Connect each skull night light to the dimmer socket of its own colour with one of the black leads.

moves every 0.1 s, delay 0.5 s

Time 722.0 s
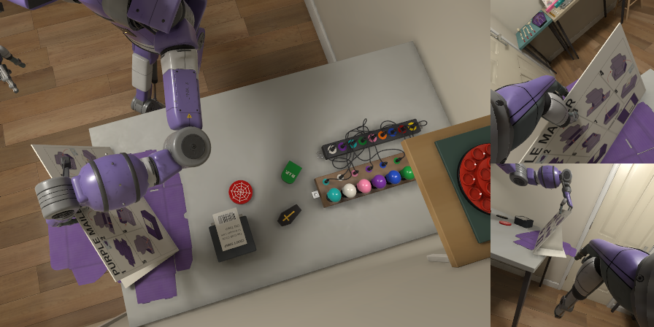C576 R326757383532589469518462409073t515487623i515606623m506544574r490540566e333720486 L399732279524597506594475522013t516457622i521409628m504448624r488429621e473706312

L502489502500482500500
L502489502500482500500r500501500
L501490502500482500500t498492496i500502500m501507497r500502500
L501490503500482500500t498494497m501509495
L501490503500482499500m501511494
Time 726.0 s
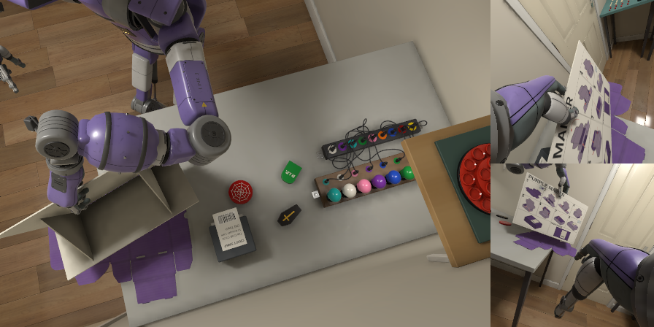C576 R326757383532589469518462409073t515487623i515606623m506544574r490540566e333720486 L405709288506599514540484590005t520450621i520411628m504450625r488430621e479692311

hold
hold
hold
Lr500501500
hold
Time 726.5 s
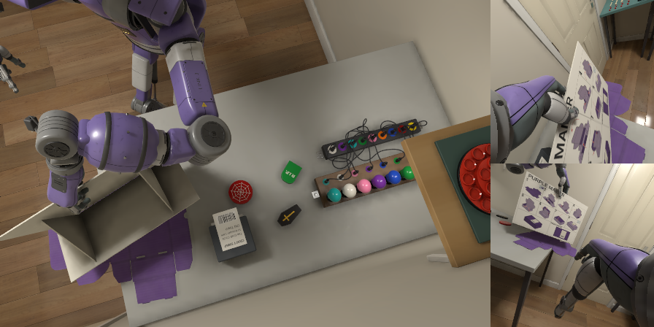C576 R326757383532589469518462409073t515487623i515606623m506544574r490540566e333720486 L405709288506599514540484590005t520450621i520411628m505450625r488431621e479692311

hold
hold
hold
hold
hold
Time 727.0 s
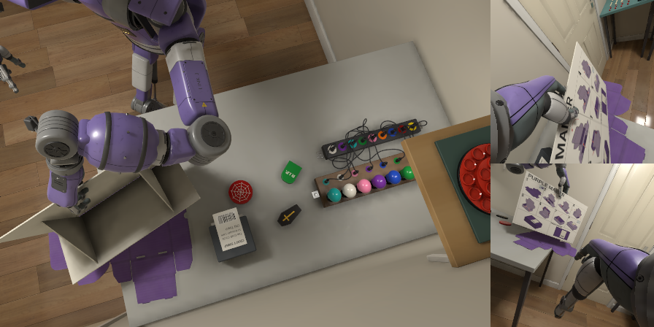C576 R326757383532589469518462409073t515487623i515606623m506544574r490540566e333720486 L405709288506599514540484590005t520450620i520411628m505450625r488431621e479692311

hold
hold
hold
hold
hold
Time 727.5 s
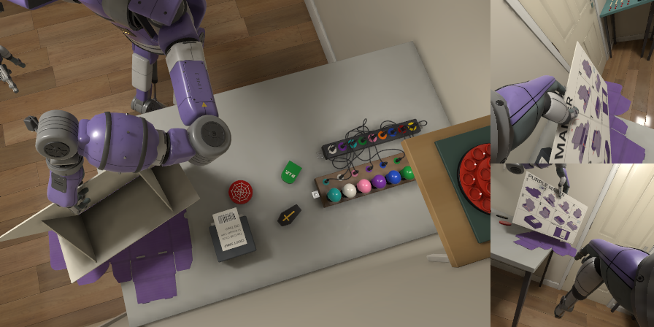C576 R326757383532589469518462409073t515487623i515606623m506544574r490540566e333720486 L405709288506599514540484590005t520450620i520411628m505450625r488431621e479692311

hold
hold
hold
hold
hold
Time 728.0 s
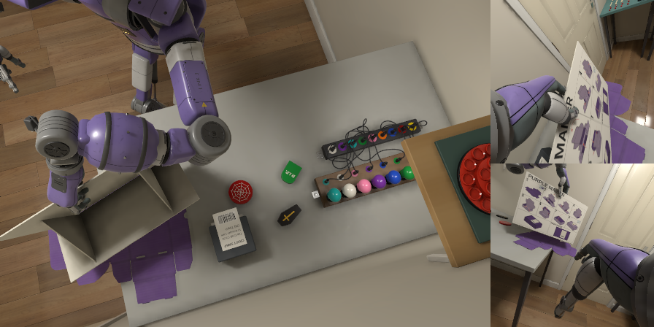C576 R326757383532589469518462409073t515487623i515606623m506544574r490540566e333720486 L405709288506599514540484590005t520450620i520411628m505450625r488431621e479692311

Lt495495498i501501500m500508495r500499500
hold
hold
hold
Li501500500r500502500
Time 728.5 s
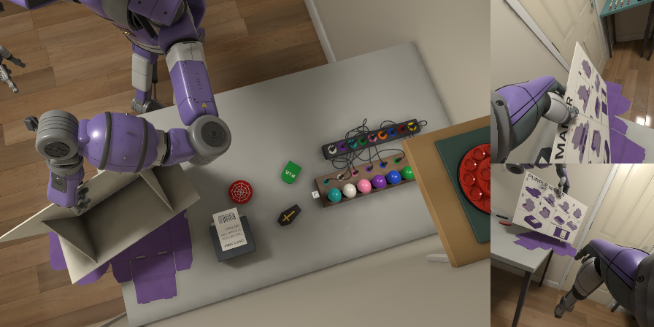C576 R326757383532589469518462409073t515487623i515606623m506544574r490540566e333720486 L405709288506599514540484590005t520450620i520411628m505450625r488431621e479692311

hold
hold
Lm500509495r500498500
hold
hold
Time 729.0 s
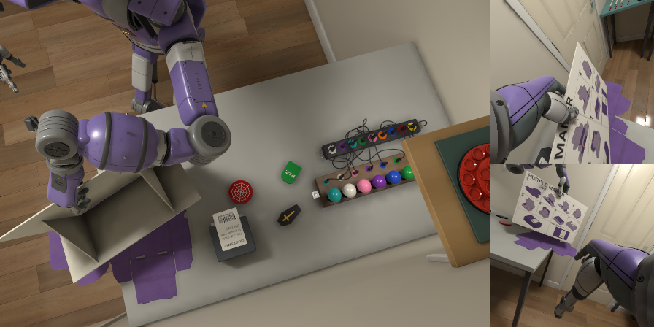C576 R326757383532589469518462409073t515487623i515606623m506544574r490540566e333720486 L405709288506599514540484590005t520451621i521411628m504451625r488430621e479692311

Lt497494497i500501500m503508495r500502500
Lr500502500
hold
hold
hold
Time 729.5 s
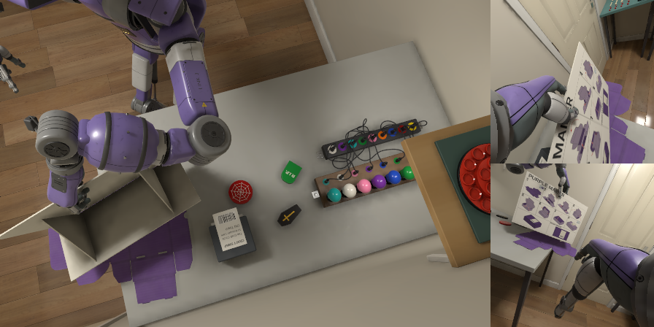C576 R326757383532589469518462409073t515487623i515606623m506544574r490540566e333720486 L405709288506599514540484590004t519451621i521411628m502451624r488430621e479692311

hold
hold
hold
hold
hold
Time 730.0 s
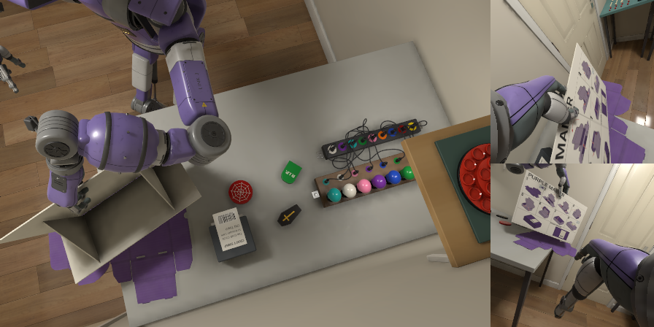C576 R326757383532589469518462409073t515487623i515606623m506544574r490540566e333720486 L405709288506599514540484590004t520451621i521412628m505451624r488432621e479692311

hold
hold
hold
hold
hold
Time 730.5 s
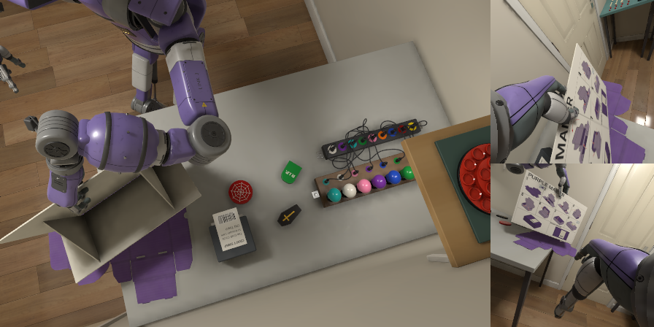C576 R326757383532589469518462409073t515487623i515606623m506544574r490540566e333720486 L405709288506599514540484590004t521451621i521412628m505451624r488432621e479692311

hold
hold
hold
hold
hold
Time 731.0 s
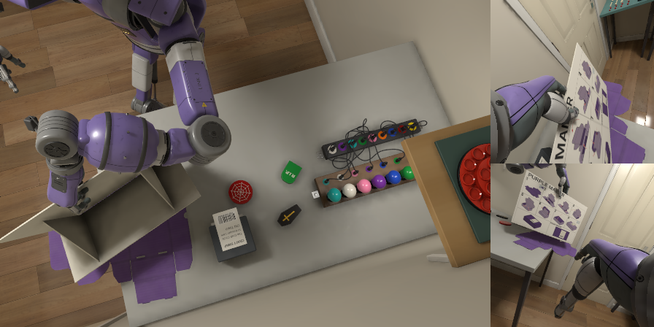C576 R326757383532589469518462409073t515487623i515606623m506544574r490540566e333720486 L405709288506599514540484590004t521451621i521412628m505451624r488432621e479692311

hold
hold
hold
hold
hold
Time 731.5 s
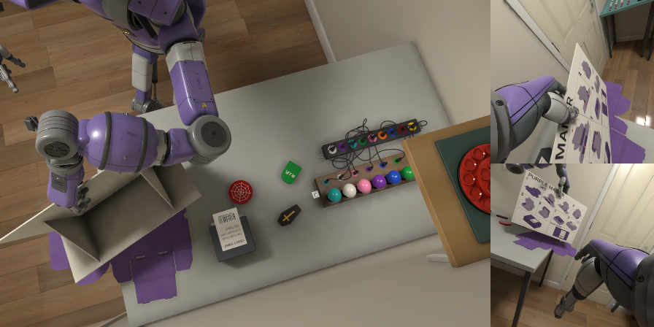C576 R326757383532589469518462409073t515487623i515606623m506544574r490540566e333720486 L405709288506599514540484590004t521451621i521412628m505451624r488432621e479692311

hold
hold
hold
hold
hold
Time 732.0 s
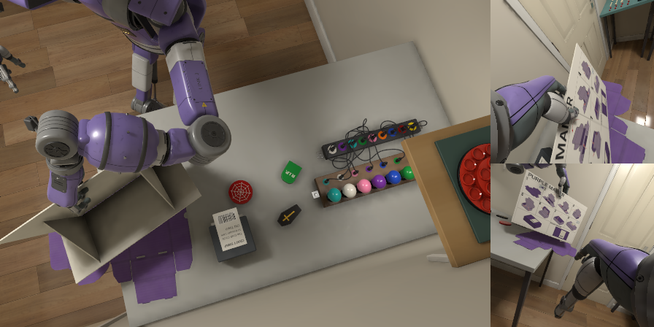C576 R326757383532589469518462409073t515487623i515606623m506544574r490540566e333720486 L405709288506599514540484590004t521451621i521412628m505451624r488432621e479692311

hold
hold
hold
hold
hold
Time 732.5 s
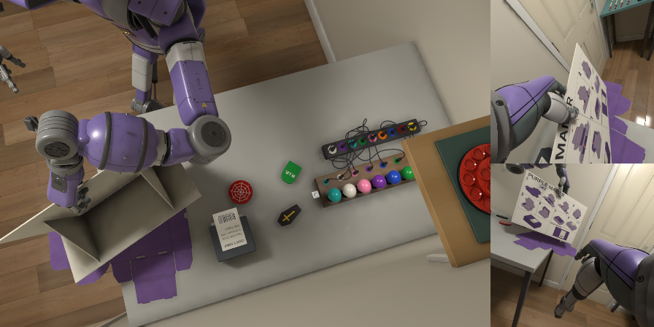C576 R326757383532589469518462409073t515487623i515606623m506544574r490540566e333720486 L405709288506599514540484590004t521451621i521412628m505451624r488432621e479692311

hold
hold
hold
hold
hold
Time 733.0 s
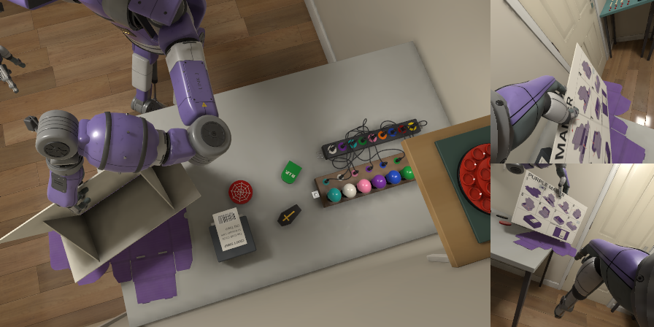C576 R326757383532589469518462409073t515487623i515606623m506544574r490540566e333720486 L405709288506599514540484590004t521451621i521412628m505451624r488432621e479692311

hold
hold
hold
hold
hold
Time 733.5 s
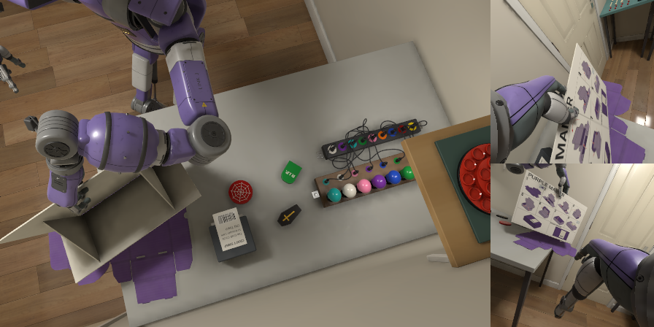C576 R326757383532589469518462409073t515487623i515606623m506544574r490540566e333720486 L405709288506599514540484590004t521451621i521412628m505451624r488432621e479692311

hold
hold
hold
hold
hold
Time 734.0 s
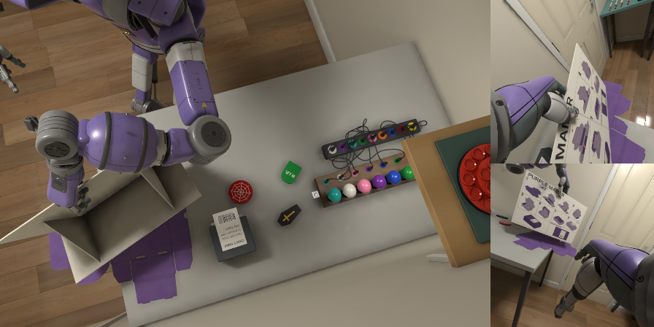C576 R326757383532589469518462409073t515487623i515606623m506544574r490540566e333720486 L405709288506599514540484590004t521451621i521412628m505451624r488432621e479692311

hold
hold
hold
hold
Lt496493497m500509494
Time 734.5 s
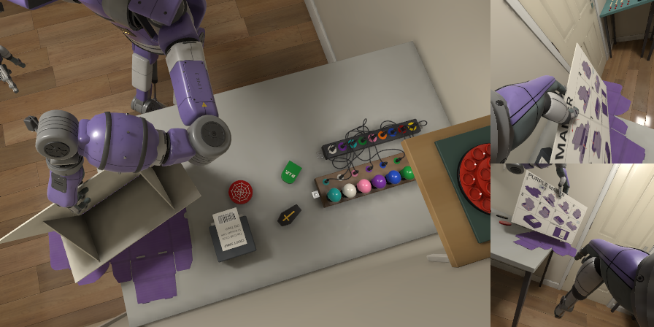C576 R326757383532589469518462409073t515487623i515606623m506544574r490540566e333720486 L405709288506599514540484590004t521451621i521412628m505451624r488432621e479692311

hold
hold
hold
hold
hold
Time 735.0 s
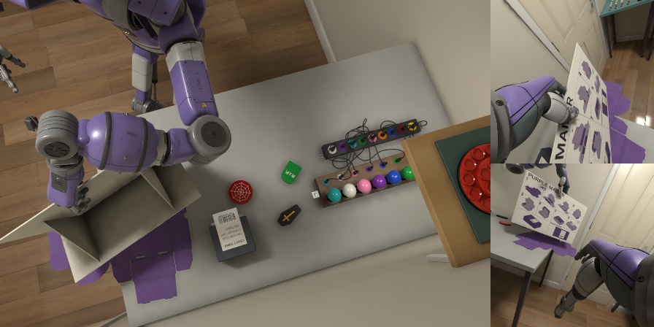C576 R326757383532589469518462409073t515487623i515606623m506544574r490540566e333720486 L405709288506599514540484590004t521451621i521412628m505451624r488432621e479692311

hold
hold
hold
hold
hold
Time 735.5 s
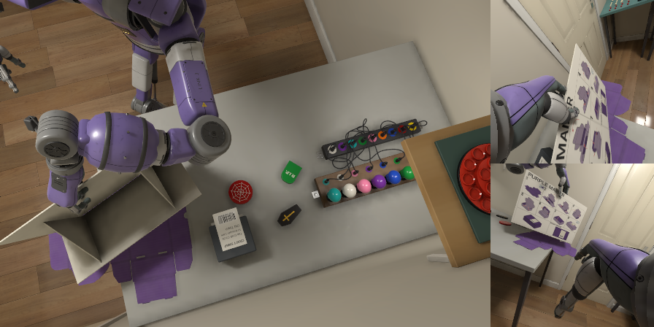C576 R326757383532589469518462409073t515487623i515606623m506544574r490540566e333720486 L405709288506599514540484590004t521451621i521412628m506451624r488432621e479692311

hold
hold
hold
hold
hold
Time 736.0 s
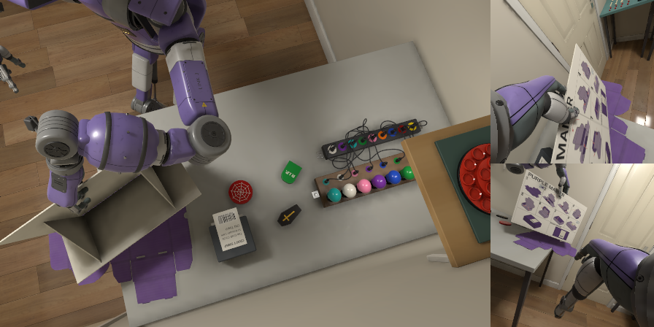C576 R326757383532589469518462409073t515487623i515606623m506544574r490540566e333720486 L405709288506599514540484590004t521451621i521412628m506451624r488432621e479692311

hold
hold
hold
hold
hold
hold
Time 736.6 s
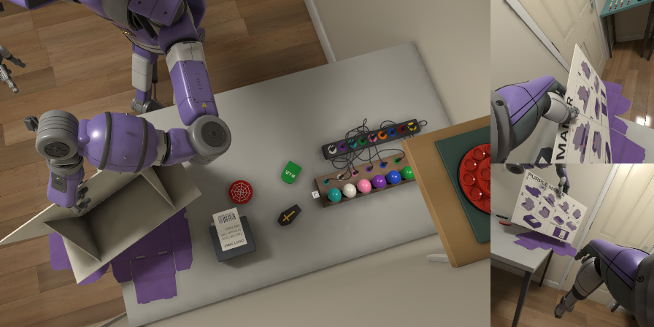C576 R326757383532589469518462409073t515487623i515606623m506544574r490540566e333720486 L405709288506599514540484590004t521451621i521412628m506451624r488432621e479692311

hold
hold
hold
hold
L500499500500501500500
L500499500500504500500e505495501
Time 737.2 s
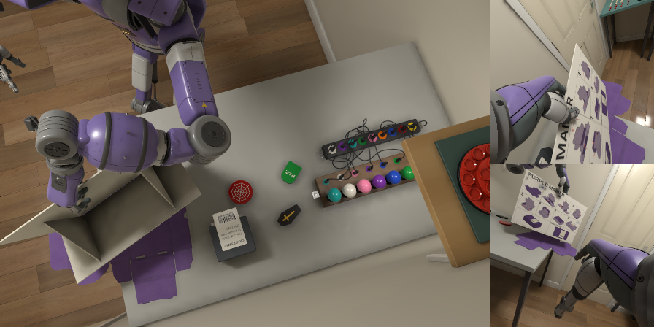C576 R326757383532589469518462409073t515487623i515606623m506544574r490540566e333720486 L405709288506599514540484590004t521451621i521412628m506451624r488432621e479692311

L500499500500508500500e508491502
L500498501500511500500
L500497501500514501500t496492496m499504498
L500498500500516501500
L500498500500517501500
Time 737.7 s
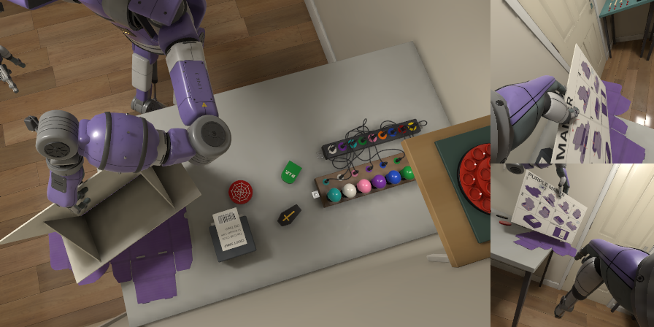C576 R326757383532589469518462409073t515487623i515606623m506544574r490540566e333720486 L405709288506599514542484590004t521451621i521412628m506451624r488432621e480691311

L500497501501517501500m500506497
L501497501501516501500
L500498501500517501500m501507496
L500498501500517501500i499500500
L500498501500517502500
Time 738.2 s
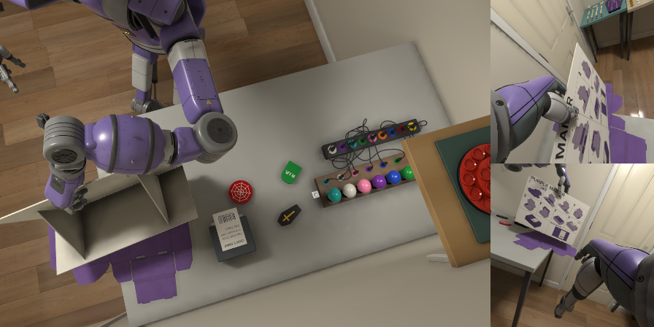C576 R326757383532589469518462409073t515487623i515606623m506544574r490540566e333720486 L405708288509599512564485575004t521450620i521412628m504450625r488432621e483691312

L500497501500516502500
L500497501500516501500
L500498501501517501500i501501500
L500498501501517501500e498498499
L500498500500515501500m499506497
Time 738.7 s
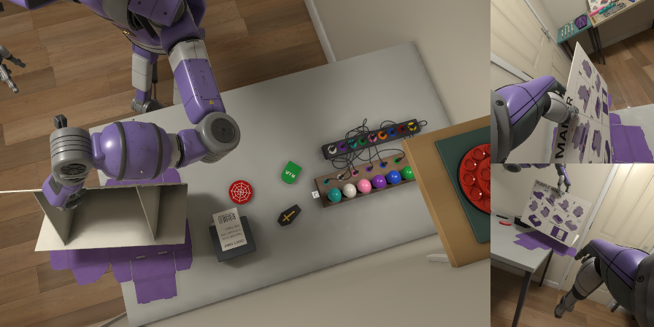C576 R326757383532589469518462409073t515487623i515606623m506544574r490540566e333720486 L406707288510599510584486552004t521450620i520411628m505450625r488432621e484692313

L500497500500512501500
L500498501500508500500
L500499501500505500500m501506497
hold
hold
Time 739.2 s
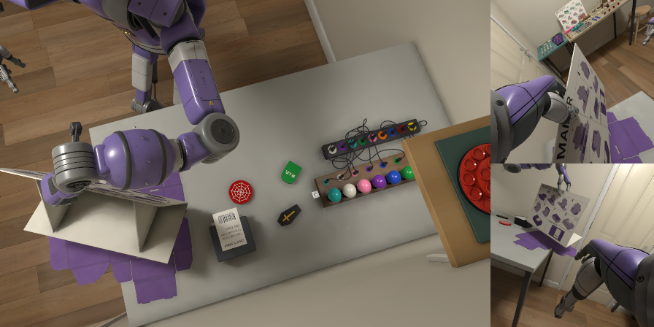C576 R326757383532589469518462409073t515487623i515606623m506544574r490540566e333720486 L406707288511599508596487524004t521450620i520412628m505450625r488432621e483692313

L500499500
Li499500500
hold
hold
hold
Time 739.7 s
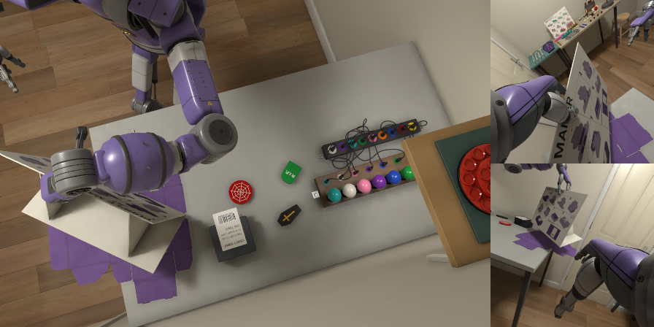C576 R326757383532589469518462409073t515487623i515606623m506544574r490540566e333720486 L406706289511599507598488516003t520449620i520412628m504450625r488432621e482692312

hold
hold
hold
hold
hold
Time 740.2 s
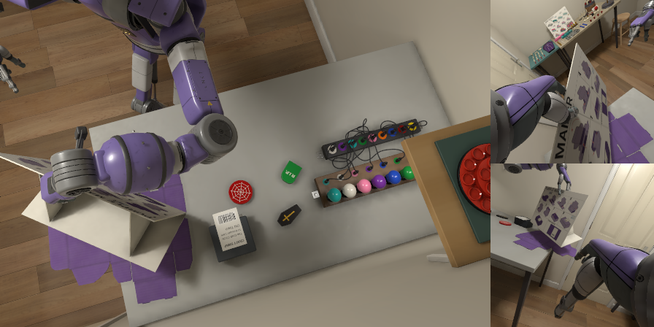C576 R326757383532589469518462409073t515487623i515606623m506544574r490540566e333720486 L406706289511599507598488516004t520449620i519411627m504450625r488432621e482692312

hold
hold
hold
hold
Lm501507497
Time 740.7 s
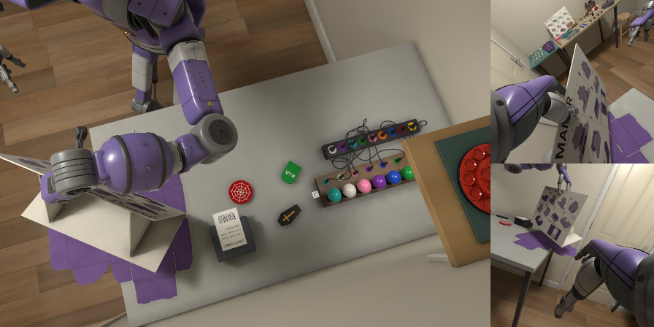C576 R326757383532589469518462409073t515487623i515606623m506544574r490540566e333720486 L406706289511599507598488516004t520449620i519411627m504451625r488432621e482692312

hold
hold
hold
B498501502
Li500501500 B490502507
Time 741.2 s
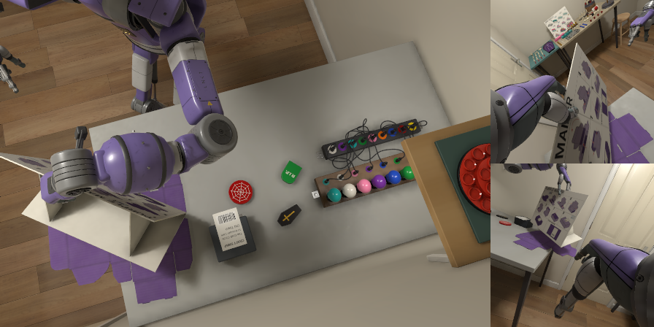C576 R326757383532589469518462409073t515487623i515606623m506544574r490540566e333720486 L406706289511599507598488516004t520449620i519411627m504451625r488432621e482692312

B478504516
B464507526
Li501500501m500505497 B452509535
B444510541
Li501501500 B439510545
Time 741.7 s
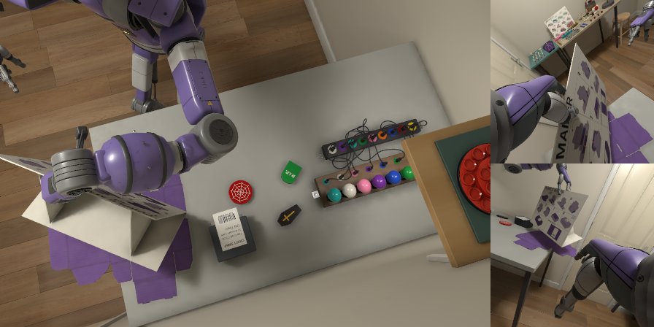C576 R327758383533590470518462409073t515487623i515606623m506544574r490540566e333720487 L407707289512599508598487516003t520449620i519411627m504451625r488432621e484692314

Li501502500 B437510546
Lt497493497m501506497 B439510545
Li501499500 B444510541
B452509536
B461507528
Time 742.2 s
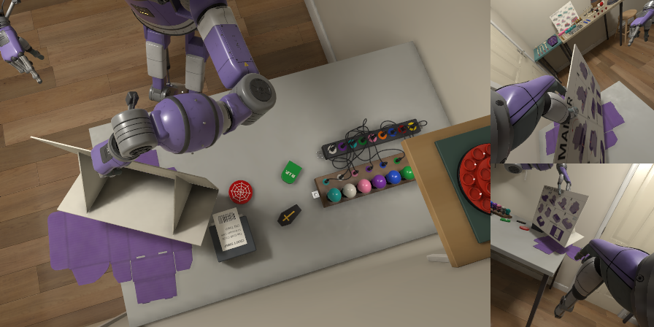C576 R346757393536590474530462412073t515487623i515606623m506544574r490540566e338720497 L438707311510599509595488529003t520449620i520411628m503451625r488432621e511692345

Li500501500 B472505521
B486502510
Lt497493496 B496502504
B500505504
B498510509
